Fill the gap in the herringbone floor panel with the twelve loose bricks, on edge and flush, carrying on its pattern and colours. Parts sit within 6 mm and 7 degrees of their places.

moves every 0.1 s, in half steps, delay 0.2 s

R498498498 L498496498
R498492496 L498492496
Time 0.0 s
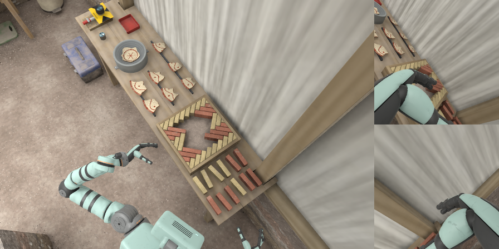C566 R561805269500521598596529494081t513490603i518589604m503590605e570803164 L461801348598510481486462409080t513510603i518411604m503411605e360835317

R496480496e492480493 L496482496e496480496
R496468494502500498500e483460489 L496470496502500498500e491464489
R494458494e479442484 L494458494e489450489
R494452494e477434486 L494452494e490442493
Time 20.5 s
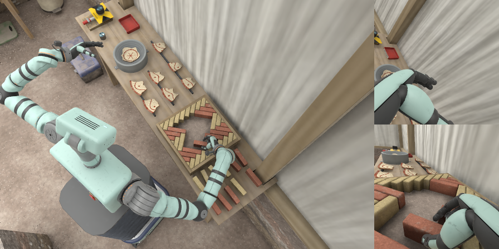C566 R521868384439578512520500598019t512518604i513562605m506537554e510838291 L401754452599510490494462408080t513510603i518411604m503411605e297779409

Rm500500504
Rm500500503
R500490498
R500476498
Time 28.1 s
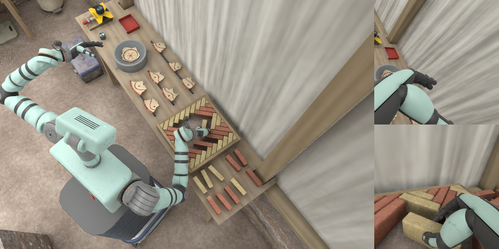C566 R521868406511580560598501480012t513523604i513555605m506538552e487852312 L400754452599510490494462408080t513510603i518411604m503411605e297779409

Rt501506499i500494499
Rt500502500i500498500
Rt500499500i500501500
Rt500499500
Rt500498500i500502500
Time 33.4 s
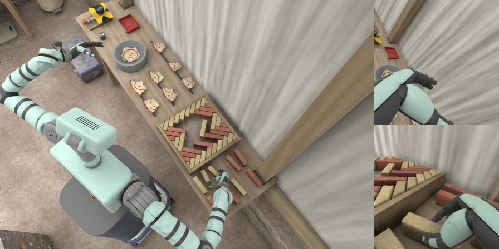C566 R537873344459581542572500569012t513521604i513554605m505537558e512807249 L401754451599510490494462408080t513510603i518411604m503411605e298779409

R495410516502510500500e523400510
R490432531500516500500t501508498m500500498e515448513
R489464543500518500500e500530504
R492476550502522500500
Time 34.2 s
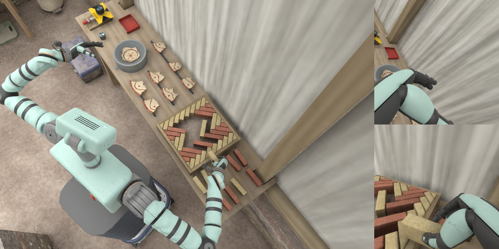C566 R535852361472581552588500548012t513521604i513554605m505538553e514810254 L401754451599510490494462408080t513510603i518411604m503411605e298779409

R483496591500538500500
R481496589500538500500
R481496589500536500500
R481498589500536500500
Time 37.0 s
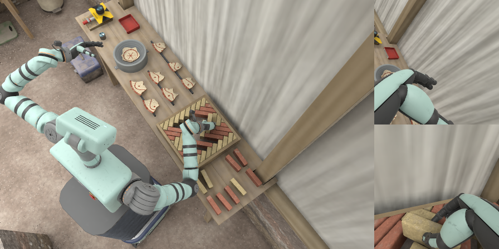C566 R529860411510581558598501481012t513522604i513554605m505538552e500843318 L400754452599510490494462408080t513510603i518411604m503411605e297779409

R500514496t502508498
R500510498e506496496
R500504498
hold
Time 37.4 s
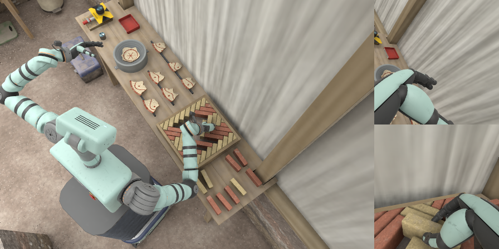C566 R529864411510581558598501481012t513522604i513554605m505538552e500843317 L400754452599510490494462408080t513510603i518411604m503411605e297779409

hold
hold
hold
R498496496
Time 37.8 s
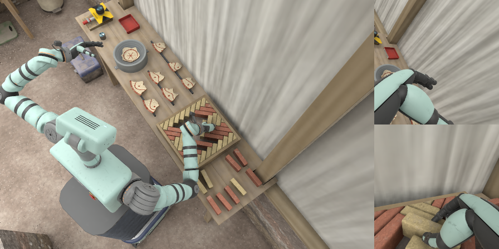C566 R529864411510581558598501481012t513522604i513554605m505538552e501843317 L400754452599510490494462408080t513510603i518411604m503411605e297779409

hold
hold
hold
Rt500504499i500496499
Rt499500500i500499500
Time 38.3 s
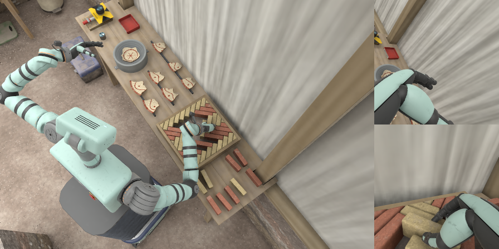C566 R529864411510581558598501481012t513522604i513554605m505538552e501843317 L400754452599510490494462408080t513510603i518411604m503411605e297779409

Rt500499500i500501500
Rt500498500i500502500
Rt501498500i500502500
Rt500493500i500508500m500499504
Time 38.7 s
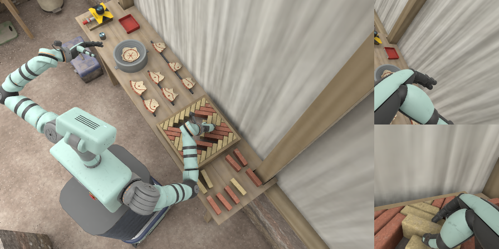C566 R529864411510581558598501481014t513520604i513555605m505538552e501843317 L400754452599510490494462408080t513510603i518411604m503411605e297779409

Rt500495500i500508500m500498506
Rm500499507
Rm500500505
Rm500500504
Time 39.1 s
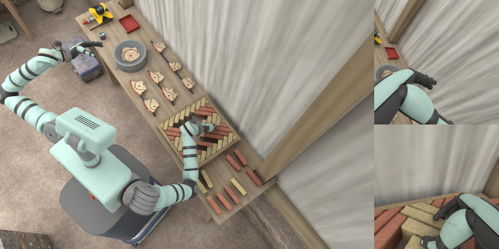C566 R529864411510581558598501481022t513515604i513563605m505536557e501843317 L400754452599510490494462408080t513510603i518411604m503411605e297779409

R505488490500496500500
R514472477502490500500m500500502
R525468460502482500500t500499501
R537476441502474500500
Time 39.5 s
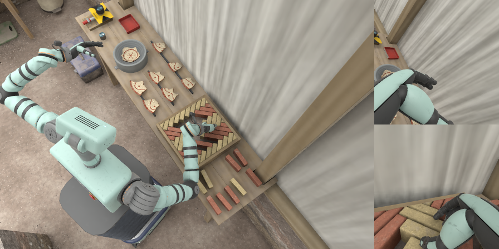C566 R529863410509581559599501483023t513515604i513564605m505536562e501843316 L400754452599510490494462408080t513510603i518411604m503411605e297779409

R544486429502468500500e556462398
R546492425502466500500
R548496425502464502500
R546498427502464502500
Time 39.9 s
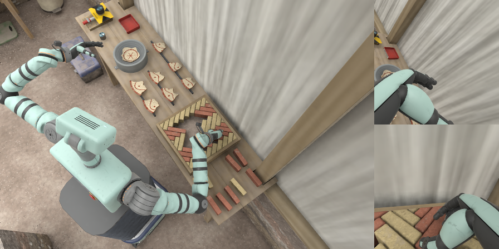C566 R538859395495580560600501506024t513514605i513564605m505537562e513835293 L401754451599510490494462408080t513510603i518411604m503411605e297779409

R546498427502466500500
R546498427502466500500
R544498427502466500500
R544498427502466500500
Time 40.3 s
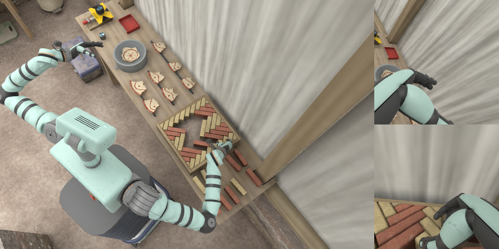C566 R548859380479579558595501533024t513514605i513564605m505537562e519821274 L401754452599510490494462408080t513510603i518411604m503411605e297779409

R541502431502466502500
R543508437502470500500
R540516445502474498500
R527532460504478500500
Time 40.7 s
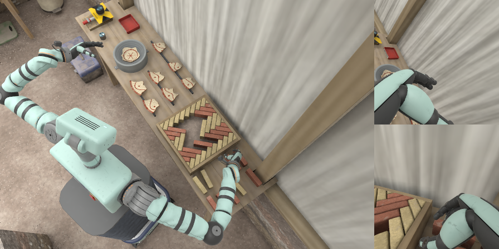C566 R556860366466578552585502552024t513514605i513564605m505537562e523805266 L401754451599510490494462408080t513510603i518411604m503411605e297779409

R512544475504482500500
R503530486
hold
hold
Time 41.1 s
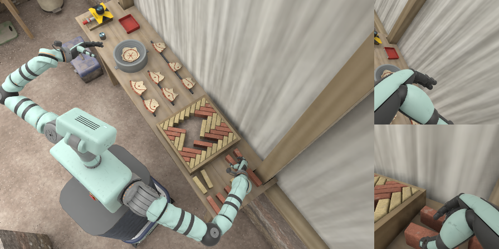C566 R561868358459577549577500564024t513514605i513564605m505537562e521810265 L401754451599510490494462408080t513510603i518411604m503411605e297779409

hold
hold
hold
R500498500
hold
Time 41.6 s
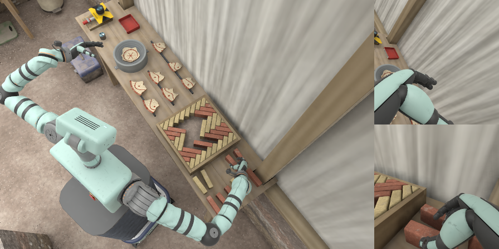C566 R561868358459577549577500564024t513514605i513564605m505537562e520812265 L401754451599510490494462408080t513510603i518411604m503411605e298779409

hold
R498498500t500501500
R498508500t500506500i500495500
R498520500500498500500
R498522500t500506500i500495500
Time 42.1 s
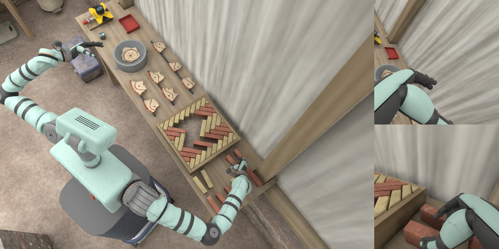C566 R561868358459577549577500564024t513514605i513564605m505537562e520813266 L401754451599510490494462408080t513510603i518411604m503411605e297779409

R498518500t500506500i500495500
R500510498t500506500i500495500
Rt500506500i500495500
Rt500500499i500495500
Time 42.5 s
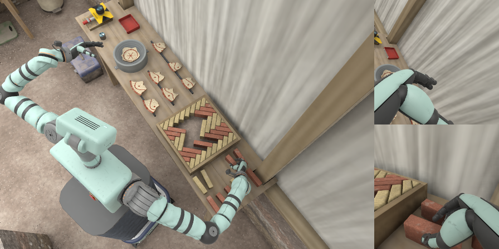C566 R561873359459577548576500565015t513520605i513559605m505537562e519816267 L401754451599510490494462408080t513510603i518411604m503411605e298779409

Rt500504499i500497499
Rt500509498i501493498m500500498
Rt500512497i501493497m500500497
R498496498i501492498
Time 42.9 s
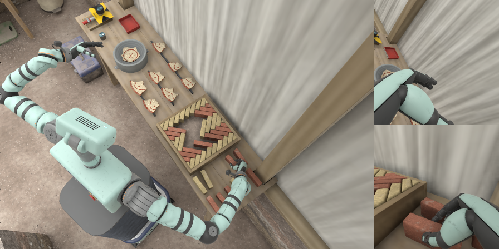C566 R561874358459577548576500565012t513522605i513555606m505537562e519816268 L401754451599510490494462408080t513510603i518411604m503411605e298779409

Rm500500497
Rt501509498m500500497
R498492500
R498468500
R498438500m500500497
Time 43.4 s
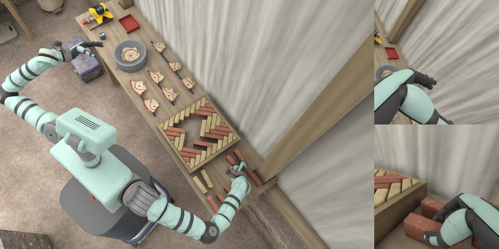C566 R561873358459577548576500565010t513524605i513556605m505537558e519816267 L401754451599510490494462408080t513510603i518411604m503411605e297779409

R494412506500496500500
R484404521500490500500
R466428548500482500500m500501498
R450458572500476500500
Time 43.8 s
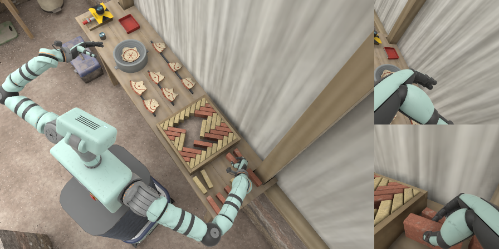C566 R560860360458578547575500566010t513524605i513556605m505537555e522805265 L401754451599510490494462408080t513510603i518411604m503411605e297779409

R441480586500474500500
R439490590500474500500
R439494590502474500500
R437494587502474500500
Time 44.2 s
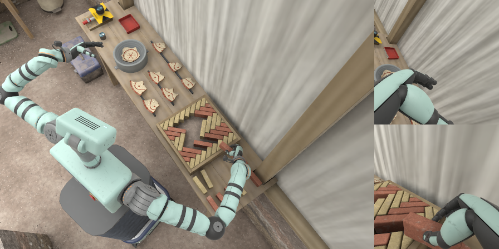C566 R549852376451578539562500579011t513524605i513556605m505538553e526807277 L401754452599510490494462408080t513510603i518411604m503411605e298779409

R437496585500476500500
R437496585500476500500
R439494588500474500500
R439494588502474500500
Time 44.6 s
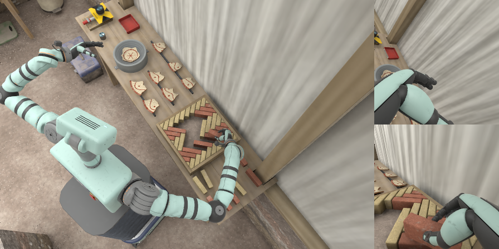C566 R537852393444578530548500588011t513524605i513556605m505538553e527812290 L401754451599510490494462408080t513510603i518411604m503411605e297779409

R439496588502476500500
R439498584500476500500
R446506572500480498500
R457512557502486498500
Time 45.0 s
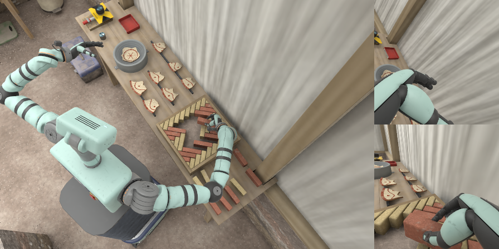C566 R522852415439577517527500596011t513524605i513556605m505538553e523815317 L401754452599510490494462408080t513510603i518411604m503411605e297779409

R478508528500492500500
R494500506500498500500
hold
hold
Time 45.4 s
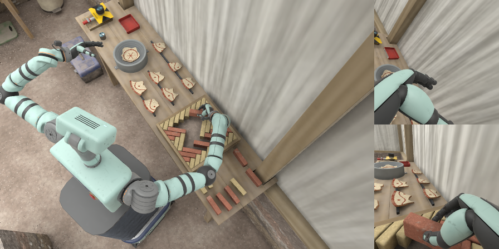C566 R515855425437577511518501598011t513524605i513556605m505538553e519816327 L400754452599510490494462408080t513510603i518411604m503411605e297779409

hold
hold
hold
R502496496
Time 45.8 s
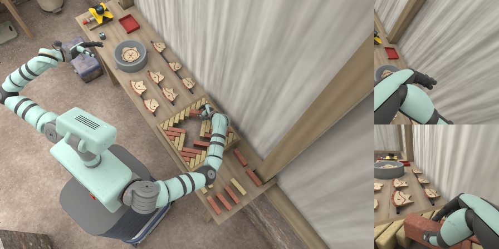C566 R515855425438577511518500598011t513524605i513556605m505538553e519816327 L401754452599510490494462408080t513510603i518411604m503411605e297779409

hold
hold
hold
hold
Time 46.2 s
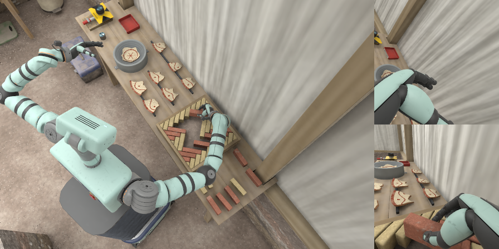C566 R515855425438577511518501598011t513524605i513556605m505538553e519816327 L400754452599510490494462408080t513510603i518411604m503411605e297779409

R498500496500500498500
R496504496
R498510496500502498500
R498514498
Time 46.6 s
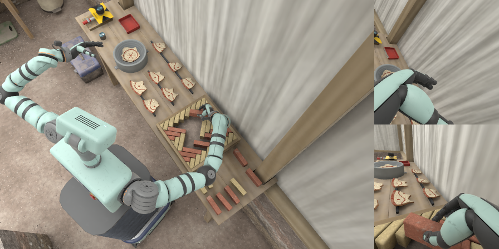C566 R515855425438578511518500598011t513524605i513556605m505538553e519816327 L401754452599510490494462408080t513510603i518411604m503411605e297779409

R500518498
R500518498
R500516498
R500516498
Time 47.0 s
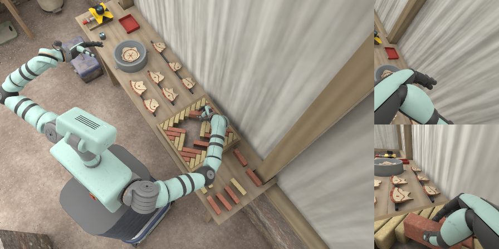C566 R514859425439578511519500598011t513524605i513556605m505538553e518818327 L401754452599510490494462408080t513510603i518411604m503411605e297779409

R500514496
R500512496
hold
R500498498
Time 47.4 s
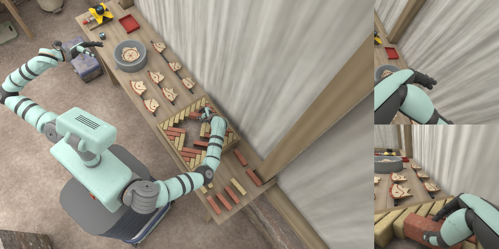C566 R515864425439578511519500598011t513524605i513556605m505538553e516820328 L401754452599510490494462408080t513510603i518411604m503411605e297779409

hold
hold
Rt501506498i501493498
Rt500502500i500498500
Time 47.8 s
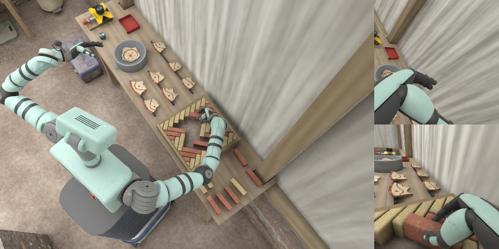C566 R515865425439578511519500598011t513524605i513556605m505538553e516821328 L401754452599510490494462408080t513510603i518411604m503411605e297779409

Rt500499500i500501500
Rt500499500i500502500
Rt500498500i500502500
Rt500495500i500504500m500499502
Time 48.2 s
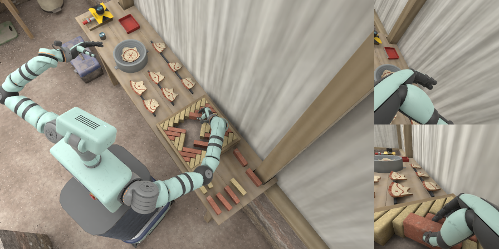C566 R515865425439578511519500598013t512522605i512557606m505538553e516821328 L401754452599510490494462408080t513510603i518411604m503411605e297779409

Ri500503500m500500505
Rm500500505
Rm500500505
Rm500500502
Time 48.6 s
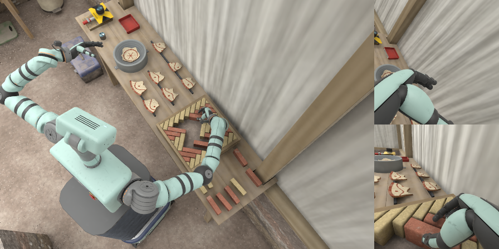C566 R515865425439578511519500598017t512519605i513560606m505537555e516820328 L400754452599510490494462408080t513510603i518411604m503411605e297779409

R500494494m500500502
R509480485502502498500m500500502e516490479
R522466470506506498500
R543468443508512497500m500500502
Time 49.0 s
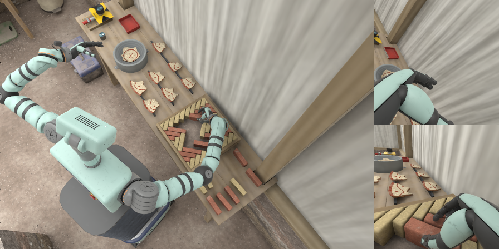C566 R515864424439578512519500598019t512518605i513561606m505537560e517820326 L400754452599510490494462408080t513510603i518411604m503411605e297779409

R558478424510518495500
R563488415512518495500
R565494413512518495500m500500501
R565498417512520495500
